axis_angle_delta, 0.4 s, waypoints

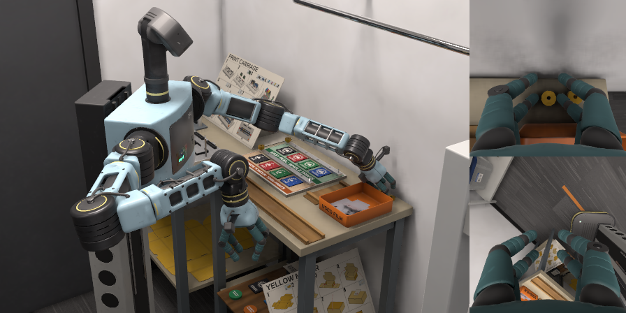R 364 -299 191, 17 0 -98, -98 0 -17, 30, tips 19 -23 131, 19 23 131, -19 23 131, -19 -23 131. L 669 407 15, 43 42 -80, 70 -72 0, 30, tips 19 23 131, 19 -23 131, -19 -23 131, -19 23 131. Base. Camera 636 -1456 1018, -22 87 -44, 97 24 -2

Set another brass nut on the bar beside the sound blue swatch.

right position: 0.0 0.0 0.0; rotation: 0.99 0.09 0.08 0.1; gripper: 3.0; thumb: 0.0 0.0 0.0; index: 0.0 0.1 0.1; middle: 0.0 0.0 0.0; ring: 0.0 -0.1 -0.1
left position: 0.0 0.0 0.0; rotation: -0.73 -0.61 -0.30 0.1; gripper: 1.8; thumb: 0.0 -0.5 0.0; index: 0.0 0.6 0.0; middle: 0.0 0.5 0.0; ring: 0.0 -0.5 0.0
base: 0.0 0.0 0.0
